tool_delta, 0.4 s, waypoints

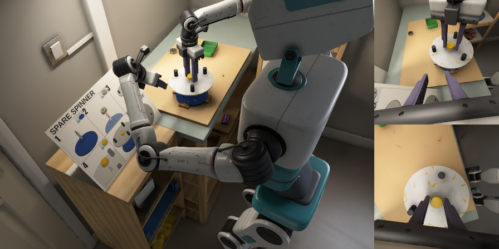R -23 800 1006, 0 100 0, 58 0 -82, 42. L -156 753 907, 28 77 58, 90 0 -44, 50. Base. Camera 1783, -4 74 67, 100 5 0

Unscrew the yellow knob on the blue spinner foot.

R500500500500500500476 L500500500500500500500 B500500500
